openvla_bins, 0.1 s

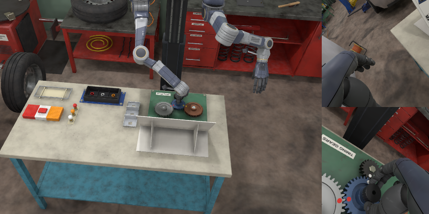R 117 -48 1877, -3 68 73, 19 -71 67, 32, tips 15 22 125, 24 69 126, 6 69 126, -10 40 66, -21 39 59. L 545 -133 1697, -4 68 73, 11 -72 68, 96, tips 15 12 123, 21 -106 124, 4 -106 125, -13 -107 122, -28 -104 102. Base. Camera 1416, 4 -68 -73

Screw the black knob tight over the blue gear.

128 128 128 128 128 128 44 128 128 128 128 128 128 128 127 128 128 128 128 128 128 128 128 128 128 128 128 128 255 128 128 128 128 128 128 128 128 128 128 128 128 128 128 128 128 128 128
